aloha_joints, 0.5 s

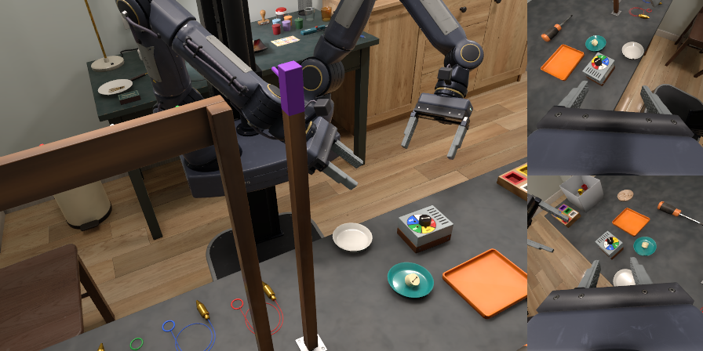R joints -34 28 -7 109 49 14 109, 480 83 192, 42 64 -65, 79 -61 -10, 54. L joints 37 12 2 110 40 56 55, 427 301 152, 42 -62 -66, -87 -49 -9, 97. Torso joints 441. Camera 1095 -252 724, -78 19 -60, 31 94 -11
[0.644, 0.207, 0.030, 1.927, 0.697, 0.970, 0.951, 0.88, -0.591, 0.492, -0.118, 1.907, 0.856, 0.243, 1.909, 0.50, 0.441]

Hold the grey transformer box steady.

[0.433, 0.547, 0.021, 1.505, 0.346, 1.099, 1.130, 0.88, -1.059, 0.823, -0.555, 1.642, 0.710, 0.358, 2.399, 0.40, 0.441]
